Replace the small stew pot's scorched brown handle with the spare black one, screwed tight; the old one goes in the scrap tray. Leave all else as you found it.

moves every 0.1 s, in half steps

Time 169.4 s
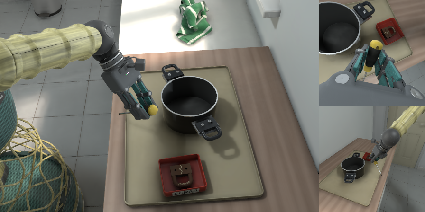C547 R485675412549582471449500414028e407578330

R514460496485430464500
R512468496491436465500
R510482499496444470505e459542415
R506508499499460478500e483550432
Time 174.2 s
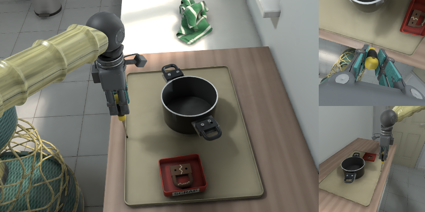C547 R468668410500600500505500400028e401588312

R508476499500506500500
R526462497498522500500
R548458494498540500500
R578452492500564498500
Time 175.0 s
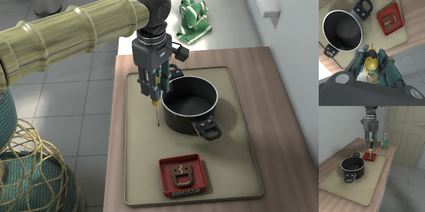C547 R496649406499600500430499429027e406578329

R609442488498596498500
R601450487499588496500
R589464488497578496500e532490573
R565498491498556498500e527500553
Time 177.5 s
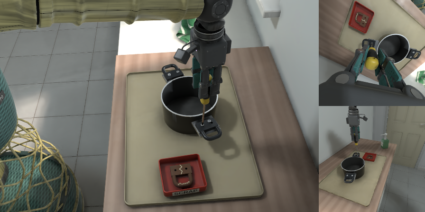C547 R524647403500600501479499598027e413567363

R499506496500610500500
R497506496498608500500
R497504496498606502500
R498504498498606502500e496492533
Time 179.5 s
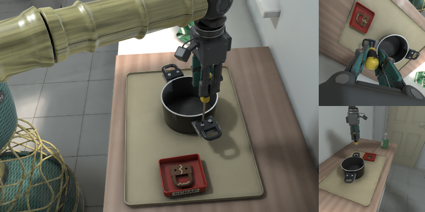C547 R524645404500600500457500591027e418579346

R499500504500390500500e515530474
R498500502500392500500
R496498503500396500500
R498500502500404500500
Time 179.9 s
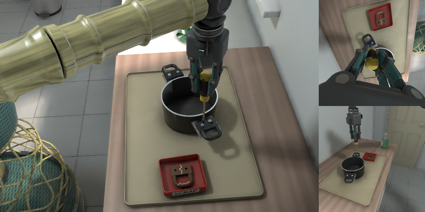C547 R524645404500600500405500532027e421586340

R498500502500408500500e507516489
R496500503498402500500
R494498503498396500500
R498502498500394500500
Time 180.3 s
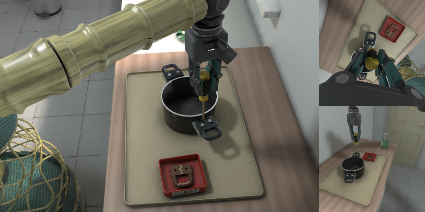C547 R523645404500600500409500459027e423591337

R498502498500392502500e510528483
R496500501498392502500
R498496500498392500500
R498500498500394500500
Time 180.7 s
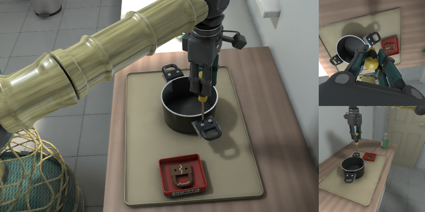C547 R523645404500600500467500405027e426598333

R500500498500396500500
R500500498500408500500
R500498500500448500500
hold
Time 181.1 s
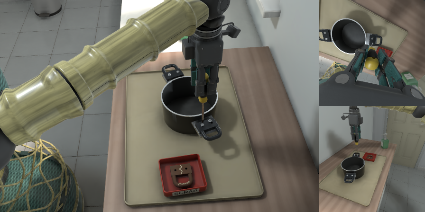C547 R523646403500600500519500402027e428603331

hold
hold
R498500498
R497500494
hold
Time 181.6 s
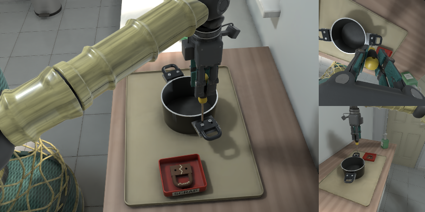C547 R523646403500600500519500402027e427603330

R500500498
R500508502500508500500
R500514502500522500500
R498510502500554500500
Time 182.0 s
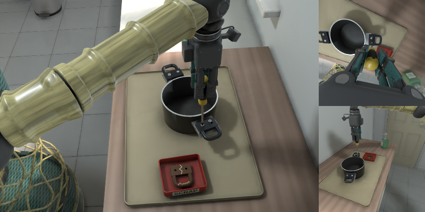C547 R523647402500600500511500401027e427603330

R498506502500586500500
R498506502500602500500
R498506502500606500500e488466516
R500506502500608502500
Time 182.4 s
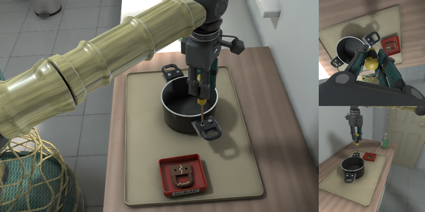C547 R522647403501600501444501417027e425597332

R501506504498608502500
R501506504498608502500
R500506502498608502500
R500506500498608502500
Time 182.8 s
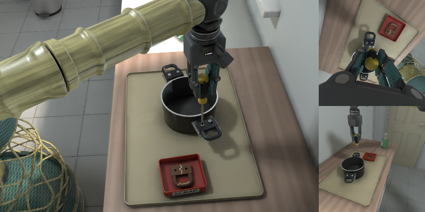C547 R522647404501600501401501483027e422591336

R502506500498608502500e488464532
R500506502498610502500
R500506502500612502500
R502506500500612502500
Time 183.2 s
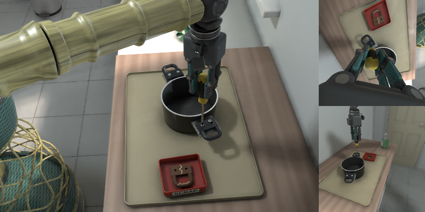C547 R523647404502600500421501561027e419583342

R502506500501612504500e491464541
R502506500500614502500
R502506500498614502500
R502506498500614502500
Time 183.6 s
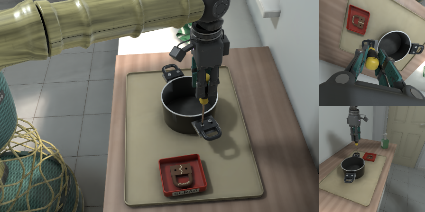C547 R524647404501600501494499600027e416575350

R502506498500614502500e487466552
R500506498498612502500
R500506498498612500500
R500506498498614500500
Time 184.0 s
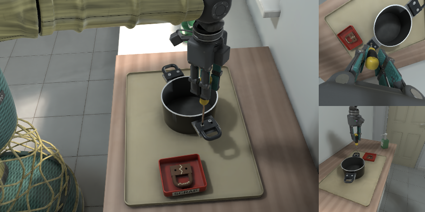C547 R524647403501600501570499571027e413568360

R499506496498614502500e486470566
R499502496498600502500e491478554
R498494498498574502500e496492517
R498488500498526502500e506512471
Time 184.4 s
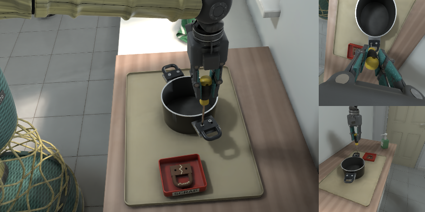C547 R524647403501600500600499507027e411564368

R500490500498460502500e515528446
R502498502500412500500e517532443
R503500504500394500500
R499498506500388500500
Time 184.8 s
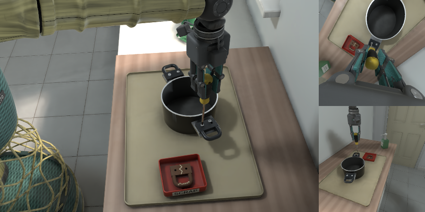C547 R524646403500600500583500555027e414570357

R499498504500388500500
R499500504500388502500
R499500504500388502500
R499500504500386500500e514532466
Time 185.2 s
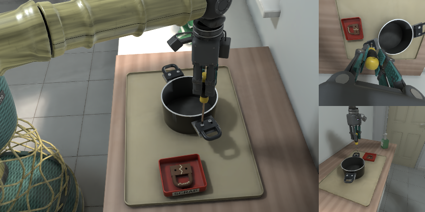C547 R524646404500600500513500599027e418578347

R496500503500388500500
R496500503500388500500
R496500503500388502500
R496502501500390502500
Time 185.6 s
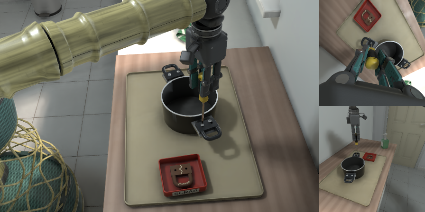C547 R523646404500600500434500575027e421586340

R496500501500396500500e506518485
R496500501500404500500
R496496503498408500500
R500500498498402500500
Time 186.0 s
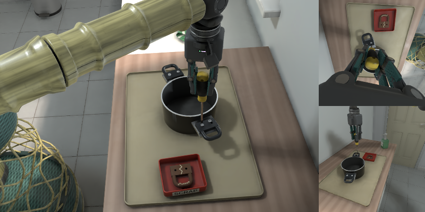C547 R522645404500600500401500511027e422590336

R499502496500396502500
R498500498500394502500
R498498498500394500500
R500500498500394500500e508524487
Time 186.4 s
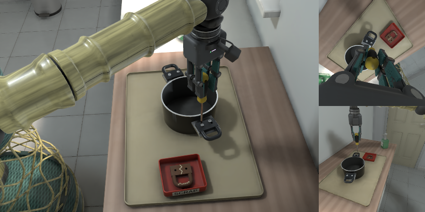C547 R522646403500600500423500436027e425598332

R500500498500394500500
R502500498498396500500
R502500498498398500500
R502498500500402500500
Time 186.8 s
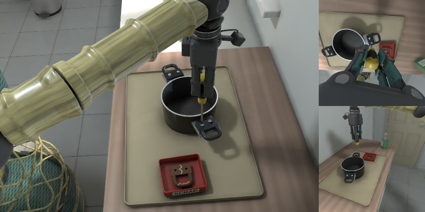C547 R522646402500600500491500400027e427603330

R500498500500436500500
R500500500500476500500
hold
hold
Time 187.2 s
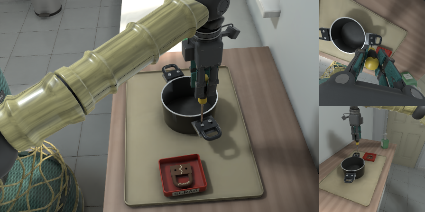C547 R523646402500600500520500402027e428605329

hold
hold
R502498502
hold
R502506500500508500500
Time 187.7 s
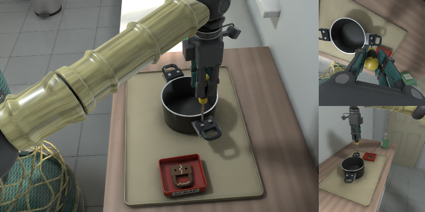C547 R523646402500600500519500402027e428605330

R500512500500524500500
R498510500500556500500
R496504503500584500500
R496504503500598500500
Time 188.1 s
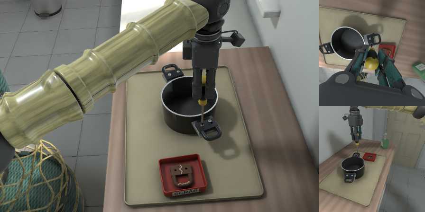C547 R523647402500600500481500402027e427603330

R498504502500602500500
R498504502500606500500
R498504502500606500500
R498504502500608500500
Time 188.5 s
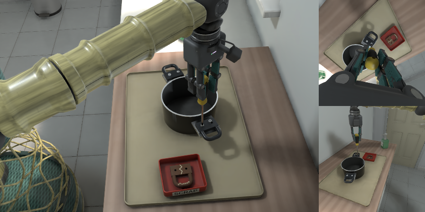C547 R522647403501600500417501444027e425597332

R498504502500608502500e486464520
R499504504500608502500
R499504504498608502500
R499504504500608502500
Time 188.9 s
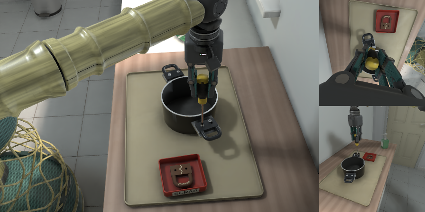C547 R522647404501600500402501522027e422590336

R500504502500608502500
R500504502501608504500
R502504502501610504500
R500504502500612502500e489464540
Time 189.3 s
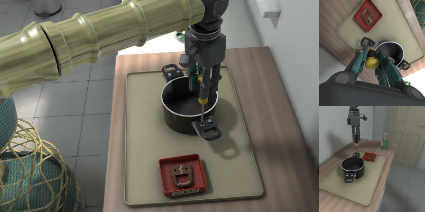C547 R523647404501600500450500586027e419583342

R500504502500612502500
R502504502500612502500
R504504499500612502500e490464546
R502504500500614502500
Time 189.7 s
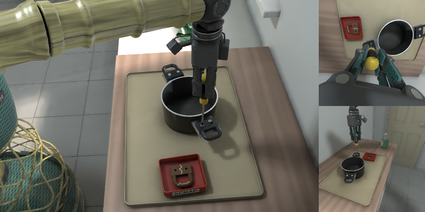C547 R524647404500600500531500595027e416575350

R502504500500614500500
R502504498500612500500
R501504496500612500500e485466556
R500502498498604500500
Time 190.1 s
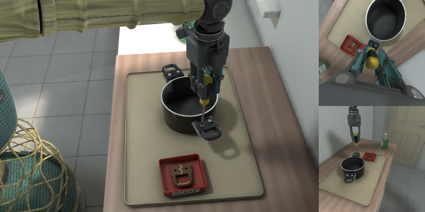C547 R524647403500600501592499539027e413568360

R498494500498580500500e495490521
R500488500e507516473
R500488498500470502500e515532448
R500496500500416502500
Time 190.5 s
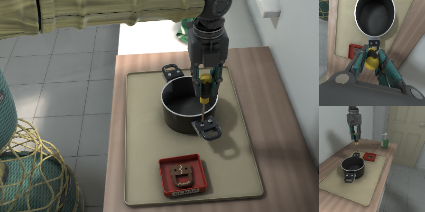C547 R524646403500600500599500516027e414570358

R499498506500394500500
R499500506500388500500
R498500502500388500500
R498500502500388500500
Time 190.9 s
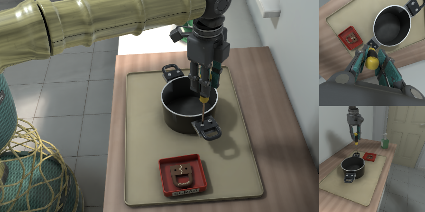C547 R524646404500600500555500584027e417578348

R497500504500388502500
R494498503500388502500
R496500503500388500500
R496500501500390500500e511528476
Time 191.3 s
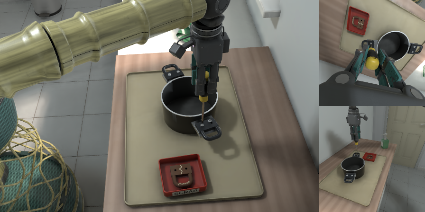C547 R523646404500600500473500596027e421586340

R496500501498396500500e506514487
R496500501498404500500
R498498500500408500500
R499500496500404502500
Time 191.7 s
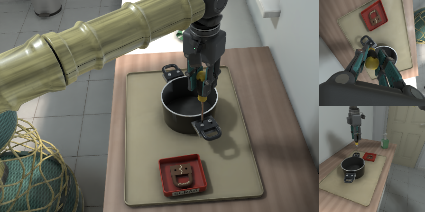C547 R522645404501600500415501553027e422590336

R497502496500396502500
R498500500500392500500
R500498498500392500500
R500498498498394500500e509524491
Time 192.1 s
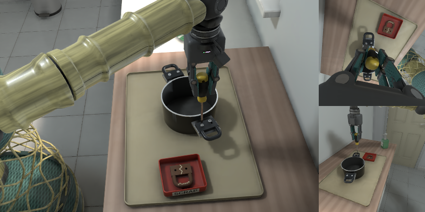C547 R522646403500600500403500476027e425597332

R500500498498396500500
R500500498500396500500
R502500498500396502500
R504500497498398500500
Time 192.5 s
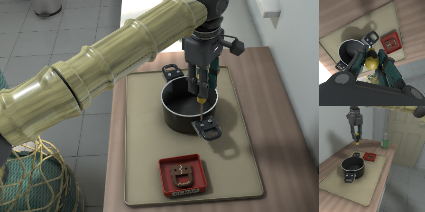C547 R522646402500600500449500414027e427603330

R504500499498398500500
R502498502500398500500
R502500500500424500500
R500500500500464500500
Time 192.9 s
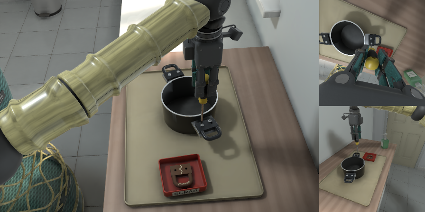C547 R523646402500600500515500401027e429608329

hold
hold
hold
hold
R502500500
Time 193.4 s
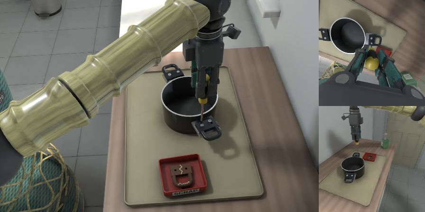C547 R523646402500600500519500402027e429608329

R502502500500502500500
R502508500500508500500
R500514500500522500500
R498510500500554500500
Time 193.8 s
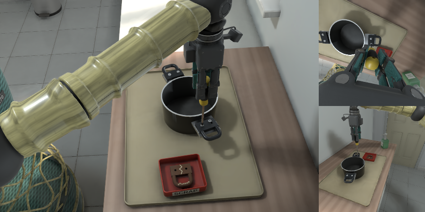C547 R523647402500600500512500401027e429608329

R496504501500586500500
R496506501500600500500
R496506503500604502500
R496506503500604502500
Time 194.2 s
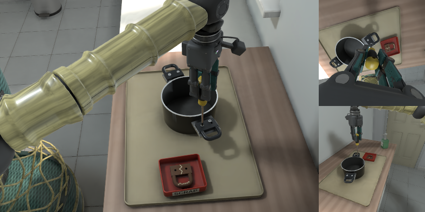C547 R523647402501600500445501416027e427604329

R496506503500602502500
R496506503500604502500
R496506503500608502500
R496506503500608502500
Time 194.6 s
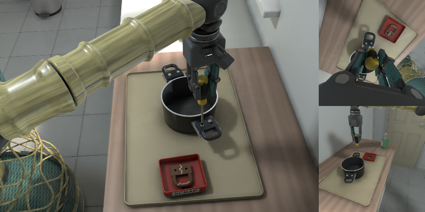C547 R522647403501600501402501480027e425598331

R499506504500608502500e489464522
R499506504501608504500
R499506504499608504500
R499506504501608504500
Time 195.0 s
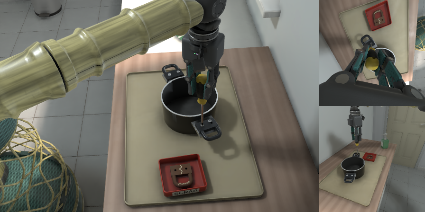C547 R522647404502600500417502556027e422590336

R500506502501610504500
R502506502501608504500
R503506504501610504500
R503506504502612502500
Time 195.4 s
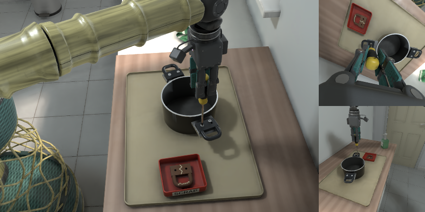C547 R523647404501600500485501599027e420583342

R502506502502614502500e487464540
R504506499502614502500
R504506499500614502500
R504506499500614502500
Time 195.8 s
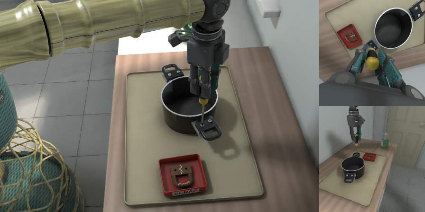C547 R524648404500600500564499577027e417576350

R502506498500614500500
R502504498500610500500
R502496498498586500500e495484523
R502490498498548502500e506508487
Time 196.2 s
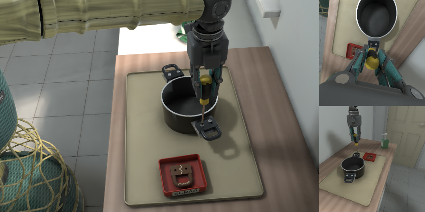C547 R524647404501600500599499511027e414570357

R500488498500484502500e515530458
R498494500500424500500e516538452
R499498504500396500500
R497500506500388500500
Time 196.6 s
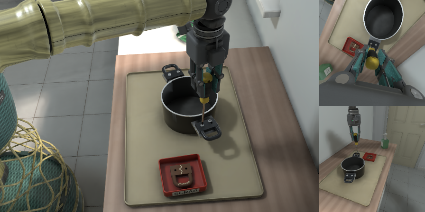C547 R524646404500600500587500550027e418577349

R497500504500388500500
R496500503500388500500
R494500503500388502500
R494500501498390502500
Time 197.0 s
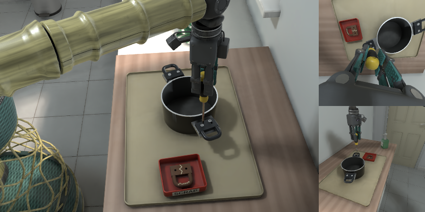C547 R523646404500600500520500598027e421585341

R496500499500396500500e506518483
R496500501500402500500
R496498501500406500500
R498500498500404500500
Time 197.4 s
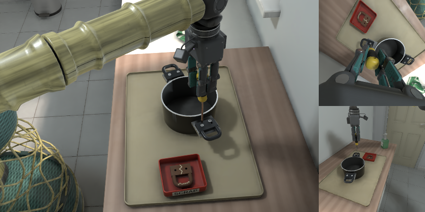C547 R522646404500600500448500585027e422590337

R497500496500398502500
R497498496498394500500
R500500498498392500500
R500500498500392500500
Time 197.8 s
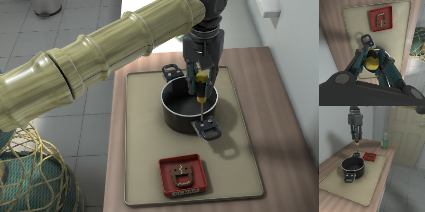C547 R522646403500600500403501522027e425597333

R500500498500394502500
R501498496500396500500
R502500498498398500500
R502500498498398500500
